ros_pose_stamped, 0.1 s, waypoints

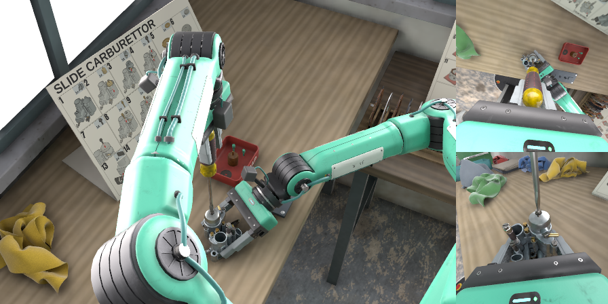R 558 -61 20, 34 81 -47, 92 -39 0, 75. L 573 -71 284, -9 -2 -100, 22 -98 0, 31. Base. Camera 139 433 1053, 40 -51 -76, -79 -61 -1
right_pose: {position: {x: 0.5584, y: -0.0614, z: 0.0196}, orientation: {x: -0.714, y: -0.474, z: -0.428, w: 0.286}}
right_gripper: {position: 0.0753}
left_pose: {position: {x: 0.5734, y: -0.0708, z: 0.2844}, orientation: {x: 0.993, y: 0.108, z: -0.044, w: 0.003}}
left_gripper: {position: 0.0307}
base: {forward: 0.0000, left: 0.0000, turn_left: 0.000}

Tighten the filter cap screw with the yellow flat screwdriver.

right_pose: {position: {x: 0.5588, y: -0.0615, z: 0.0189}, orientation: {x: -0.715, y: -0.475, z: -0.430, w: 0.282}}
right_gripper: {position: 0.0652}
left_pose: {position: {x: 0.5711, y: -0.0670, z: 0.2834}, orientation: {x: 0.993, y: 0.108, z: -0.042, w: 0.002}}
left_gripper: {position: 0.0000}
base: {forward: -0.0002, left: 0.0006, turn_left: 0.000}
